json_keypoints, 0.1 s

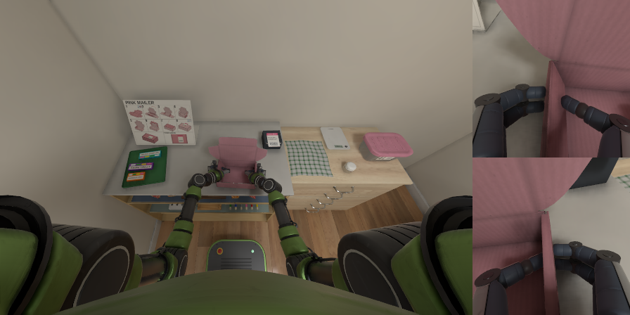R 561 -118 884, 74 -7 -67, -9 -100 0, 5, tips 0 -12 127, 12 9 129, -12 10 129. L 576 103 898, 76 -8 -64, -8 -100 4, 18, tips 0 21 128, 12 -15 128, -12 -15 129. Base. Head 0 57. Camera 99 0 1753, 54 0 -84, 0 -100 0
{"right": {"points": [472.5, -110.4, 964.1, 562.6, -106.1, 884.1, 560.4, -130.7, 884.0], "thumb": [0.0, -12.3, 126.7], "index": [11.5, 9.4, 129.1], "middle": [-11.5, 9.7, 129.1]}, "left": {"points": [484.3, 113.4, 974.6, 574.3, 84.3, 898.3, 577.3, 122.6, 897.0], "thumb": [0.0, 20.8, 127.6], "index": [11.5, -14.5, 128.3], "middle": [-11.5, -15.0, 128.8]}, "base": [0.0, 0.0, 0.000], "head": [0.001, 1.000]}

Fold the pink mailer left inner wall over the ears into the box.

{"right": {"points": [470.7, -111.1, 954.8, 563.2, -107.5, 877.7, 561.6, -127.9, 877.6], "thumb": [0.0, -8.7, 124.8], "index": [11.5, 5.0, 127.2], "middle": [-11.5, 4.9, 127.3]}, "left": {"points": [486.3, 117.9, 972.2, 576.5, 93.9, 895.9, 578.7, 116.7, 894.8], "thumb": [0.0, 13.4, 124.6], "index": [11.5, -11.7, 127.3], "middle": [-11.5, -11.3, 127.7]}, "base": [-0.1, 0.0, 0.000], "head": [0.003, 1.000]}
